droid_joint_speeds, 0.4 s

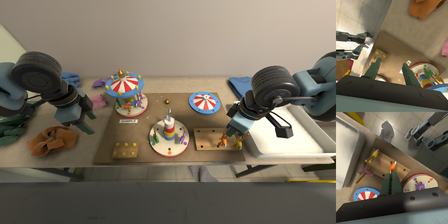R joints 138 55 -116 131 -83 77 28, 374 -231 166, 0 0 -100, -70 71 0, 5. L joints 115 64 -86 126 94 -94 -12, 399 282 186, -1 -1 -100, 96 29 -1, 58. Torso joints 431. Base. Head 0 51. Camera 176 0 535, 62 0 -78, 0 -100 0

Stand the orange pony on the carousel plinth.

[0.08, -0.49, 0.12, 0.05, 0.18, -0.11, 1.55, 1.00, 0.01, 0.00, 0.01, 0.00, 0.01, -0.01, 0.00, 0.47, -0.003, 0.000, 0.000, 0.000, 0.00, 0.00]
